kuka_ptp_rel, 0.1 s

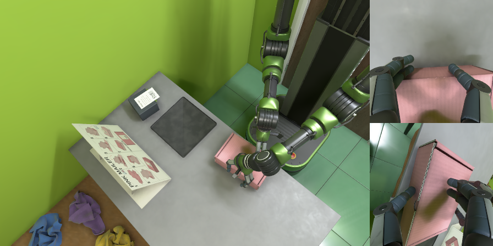R joints -31 9 86 0 -103 -1, 508 33 79, 45 28 -85, 72 45 53, 63, tips 0 -41 146, 12 39 147, -12 39 147. L joints -13 24 60 43 -65 82, 656 24 67, 30 -4 -95, -4 -100 3, 69, tips 0 44 146, 12 -42 146, -12 -43 147. Torso joints 758. Base. Camera 948 182 1304, -24 -37 -90, -68 72 -12

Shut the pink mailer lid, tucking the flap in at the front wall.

R: PTP_REL {A1 -0.18, A2 0.45, A3 -0.53, A4 0.02, A5 0.26, A6 1.53}
R: GRIP(60.0)
L: PTP_REL {A1 0.01, A2 0.92, A3 -1.51, A4 0.45, A5 -0.42, A6 -1.75}
L: GRIP(69.7)
